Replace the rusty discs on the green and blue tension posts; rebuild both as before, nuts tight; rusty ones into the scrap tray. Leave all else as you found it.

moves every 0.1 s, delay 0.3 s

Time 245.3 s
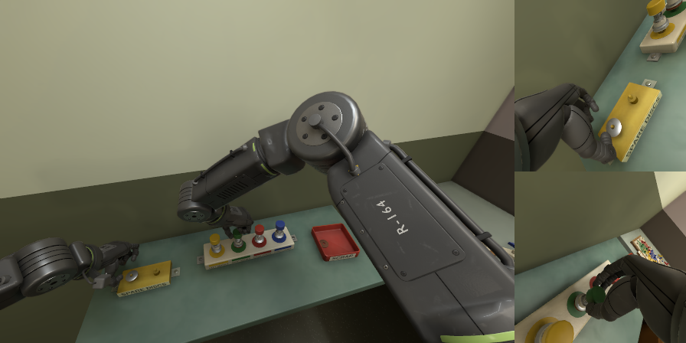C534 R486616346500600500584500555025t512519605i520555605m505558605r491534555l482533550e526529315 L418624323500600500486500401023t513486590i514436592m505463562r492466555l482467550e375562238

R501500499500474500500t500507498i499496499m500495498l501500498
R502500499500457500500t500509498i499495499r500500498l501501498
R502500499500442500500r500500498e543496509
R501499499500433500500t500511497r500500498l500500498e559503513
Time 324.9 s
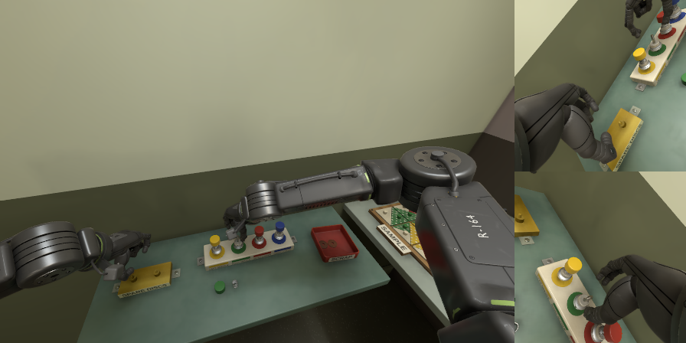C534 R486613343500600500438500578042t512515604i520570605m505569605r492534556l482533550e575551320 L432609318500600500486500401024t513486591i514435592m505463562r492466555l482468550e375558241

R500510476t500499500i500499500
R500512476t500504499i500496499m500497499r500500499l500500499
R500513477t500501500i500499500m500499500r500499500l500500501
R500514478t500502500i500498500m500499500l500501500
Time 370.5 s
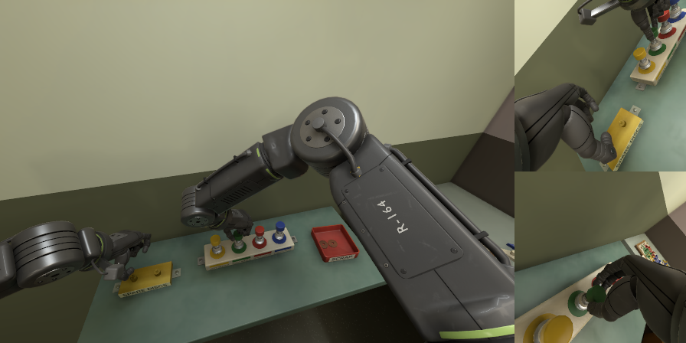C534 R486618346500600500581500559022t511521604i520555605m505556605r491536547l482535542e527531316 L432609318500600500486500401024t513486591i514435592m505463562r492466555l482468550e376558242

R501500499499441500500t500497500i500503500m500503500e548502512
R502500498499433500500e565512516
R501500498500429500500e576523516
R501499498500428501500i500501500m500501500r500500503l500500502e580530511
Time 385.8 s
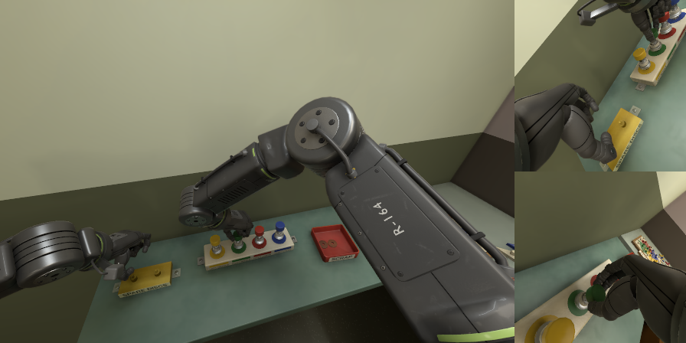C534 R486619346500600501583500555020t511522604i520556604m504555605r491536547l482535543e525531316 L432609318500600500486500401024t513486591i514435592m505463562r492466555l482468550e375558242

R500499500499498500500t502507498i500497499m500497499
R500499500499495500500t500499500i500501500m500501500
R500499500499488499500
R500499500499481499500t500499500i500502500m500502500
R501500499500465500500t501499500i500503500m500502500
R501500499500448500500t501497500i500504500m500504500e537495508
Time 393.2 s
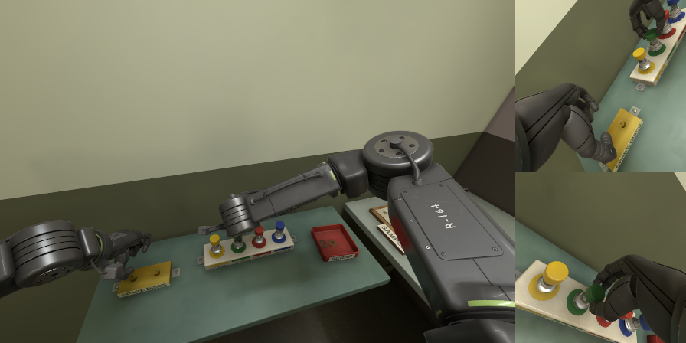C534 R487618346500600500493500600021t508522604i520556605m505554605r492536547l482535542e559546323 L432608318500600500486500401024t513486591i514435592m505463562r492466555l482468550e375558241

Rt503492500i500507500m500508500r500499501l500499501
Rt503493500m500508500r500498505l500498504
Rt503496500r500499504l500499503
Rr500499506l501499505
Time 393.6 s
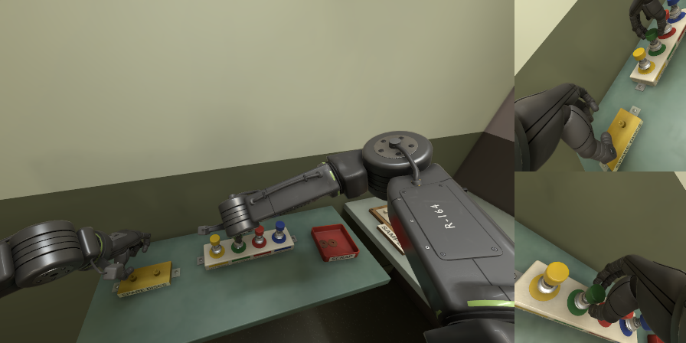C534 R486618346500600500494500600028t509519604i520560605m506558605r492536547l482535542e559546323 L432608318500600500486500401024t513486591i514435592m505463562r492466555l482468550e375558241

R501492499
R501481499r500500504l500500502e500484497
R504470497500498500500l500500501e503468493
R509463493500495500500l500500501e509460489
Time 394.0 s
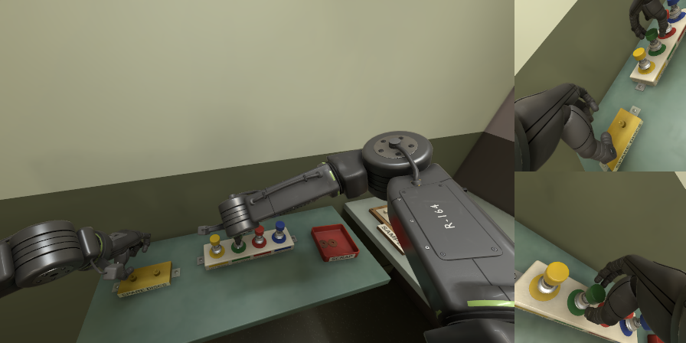C534 R486618346500600500494500600039t512513604i520565605m506565605r492534553l482533547e559546323 L432608318500600500486500401024t513486591i514435592m505463562r492466555l482468550e375558241

R516461487500493500500e520462486
R522461480500492500500l500500501
R526465477500492500500
R527470476500491500500
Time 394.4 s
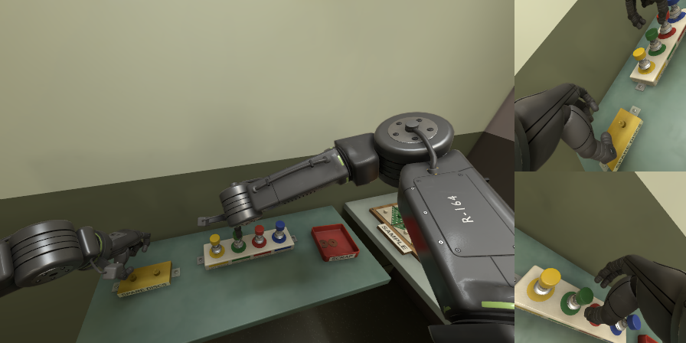C534 R488609344500600500490500600039t512513604i520565605m506565605r492534555l482533549e560538321 L432608318500600500486500401024t513486591i514435592m505463562r492466555l482468550e375557241

R525481479499491500500
R520492483499491500500
R514499488499493500500
hold
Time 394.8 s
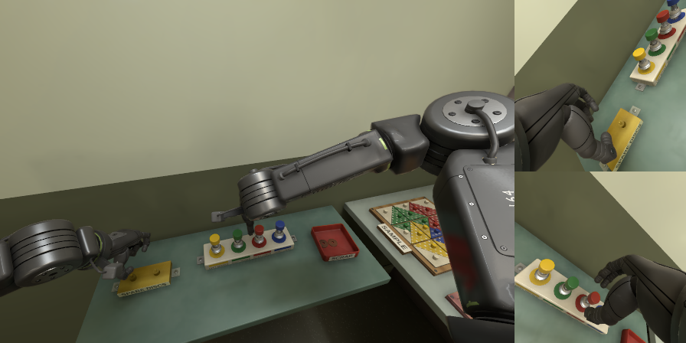C534 R496598338500600501481499598039t512513604i520565605m506565605r492534555l482533550e571529316 L432608318500600500486500401024t513486591i514435592m505463562r492466555l482468550e375557241

hold
hold
hold
hold
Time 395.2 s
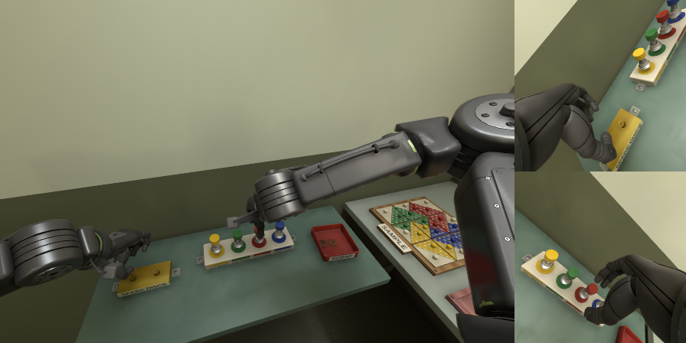C534 R500597334500600500474500597039t512513604i520565605m506565605r492534555l482533550e579529313 L432608318500600500486500401024t513486591i514435592m505463562r492466555l482468550e375557242

hold
hold
hold
hold
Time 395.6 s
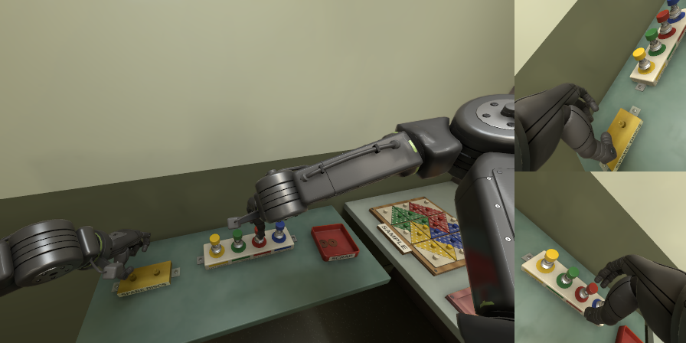C534 R500597334500600500474500596039t512513604i520565605m506565605r492534555l482533550e579529313 L432608318500600500486500401024t513486591i514435592m505463562r492466555l482468550e375557242

hold
hold
hold
hold
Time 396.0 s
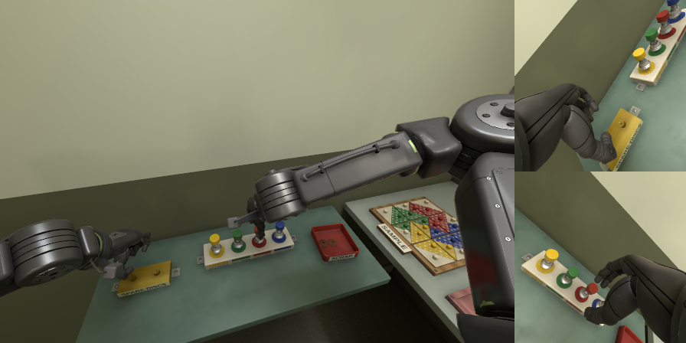C534 R500597334500600500474500596039t512513604i520565605m506565605r492534555l482533550e579529313 L432608318500600500486500401024t513486591i514435592m505463562r492466555l482468550e375557241

done
